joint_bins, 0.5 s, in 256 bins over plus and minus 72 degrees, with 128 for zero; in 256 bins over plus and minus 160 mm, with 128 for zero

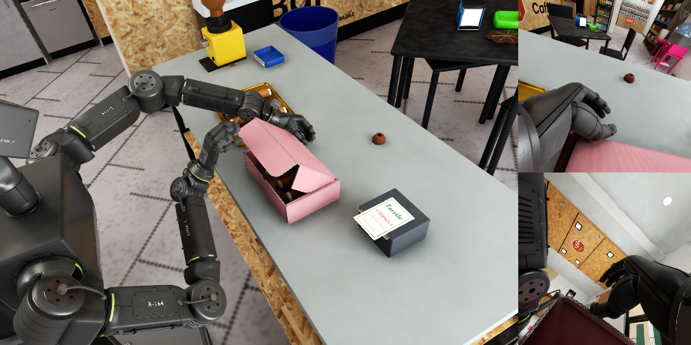R joints 46 2 -70 101 -80 -66 83, 525 114 199, 99 12 5, -5 -1 100, 37, tips 12 14 104, 18 63 106, 4 64 105, -11 64 102, -23 66 91. L joints 101 31 -120 65 93 -21 94, 744 148 57, 28 -74 -62, -84 -50 21, 20, tips 12 -23 105, 17 -55 105, 3 -56 105, -11 -56 102, -23 -58 91. Torso joints 611. Base. Camera 379 -653 812, 17 69 -70, 92 -36 -13

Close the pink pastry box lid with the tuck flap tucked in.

127 128 127 130 128 127 126 136 129 125 129 128 131 128 128 131 128 128 130 128 128 130 128 128 128 128 128 128 128 128 63 128 128 128 128 128 128 128 128 128 128 128 128 128 128 128 128 128 128 128
